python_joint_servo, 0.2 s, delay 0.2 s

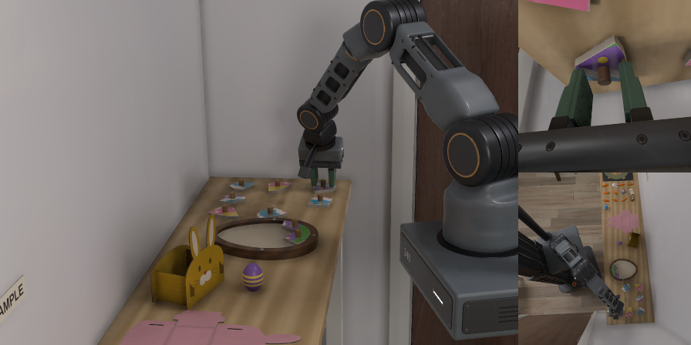R joints 67 48 89 -28 31 66, 235 -533 29, -13 -32 -94, 93 -37 0, 30. Torso joints 481. Base. Camera 617 1336 690, -12 -94 -32, -99 13 -3
arm.servo_j([1.173, 0.842, 1.550, -0.480, 0.547, 1.159])
arm.gripper.move(0.030)
torso.move(0.481)
base.move(0.000, 0.000, 0.000)

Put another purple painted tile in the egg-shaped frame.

arm.servo_j([1.174, 0.845, 1.551, -0.484, 0.542, 1.163])
arm.gripper.move(0.000)
